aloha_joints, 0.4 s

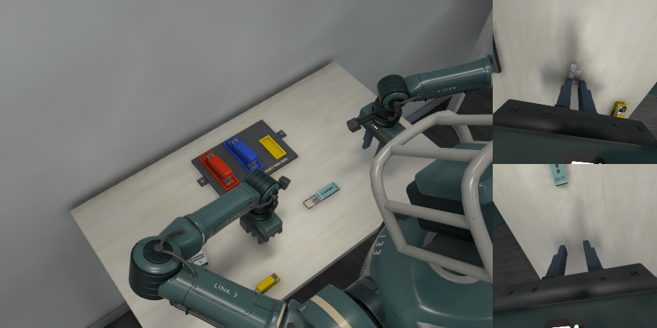R joints 116 60 -123 120 -83 74 -33, 389 -252 73, 1 3 -100, 100 -1 1, 32. L joints 98 33 -112 113 -91 72 -11, 390 108 15, 0 1 -100, -100 1 0, 14. Torso joints 255. Base. Camera -68 467 1124, 47 -34 -81, -59 -81 -1
[1.703, 0.574, -1.947, 1.977, -1.585, 1.261, -0.197, 0.13, 2.024, 1.043, -2.139, 2.102, -1.454, 1.286, -0.582, 0.29, 0.255, 0.000, 0.000, 0.000]

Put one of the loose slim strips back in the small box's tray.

[1.703, 0.580, -1.948, 1.979, -1.587, 1.260, -0.201, 0.06, 2.061, 1.199, -2.142, 2.072, -1.463, 1.373, -0.748, 0.29, 0.256, 0.000, 0.000, 0.000]
